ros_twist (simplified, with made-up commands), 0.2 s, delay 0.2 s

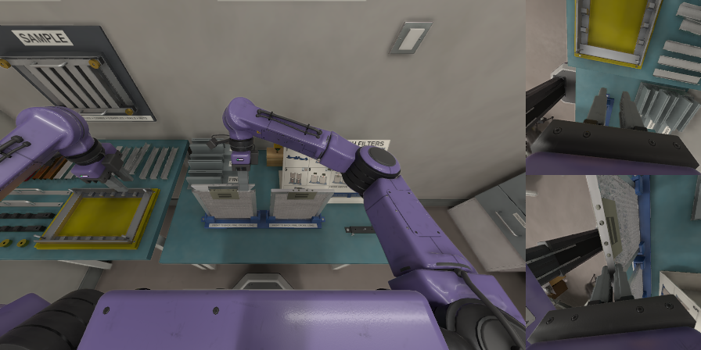R 412 60 982, -45 0 -89, 89 0 -45, 10. L 402 415 1011, 0 0 -100, 100 0 0, 26. Base. Head 0 55. Camera 123 0 1452, 57 0 -82, 0 -100 0

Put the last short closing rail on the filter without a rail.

right_twist: {linear: {x: -0.015, y: -0.004, z: -0.004}, angular: {x: 0.00, y: -0.26, z: 0.00}}
right_gripper: {position: 0.000}
left_twist: {linear: {x: 0.000, y: 0.000, z: 0.000}, angular: {x: 0.00, y: 0.00, z: 0.00}}
left_gripper: {position: 0.026}
cmd_vel: {linear: {x: 0.000, y: 0.000}, angular: {z: 0.00}}
head: {pan: 0.00, tilt: 0.00}
